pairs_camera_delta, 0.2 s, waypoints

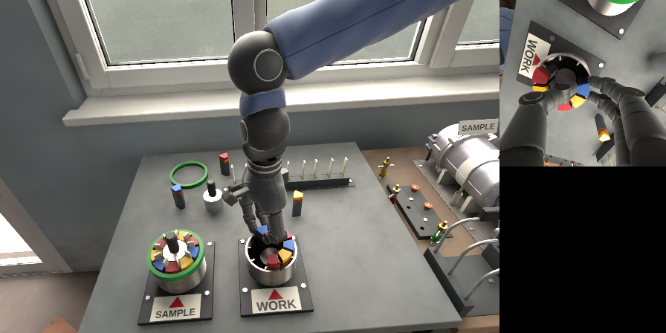R 30 137 636, 2 76 65, -46 -57 68, 15, tips 0 -20 176, 15 18 178, -15 18 178. Base. Camera 593, -4 -77 -63

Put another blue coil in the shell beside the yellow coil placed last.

position x=+0 y=+0 z=+1 rotation rx=+0.0 ry=+0.1 rz=+0.0 grip=-13 thumb thumb_x=+0 thumb_y=+0 thumb_z=+0 | base forward=+0 left=+0 turn_left=+0.0
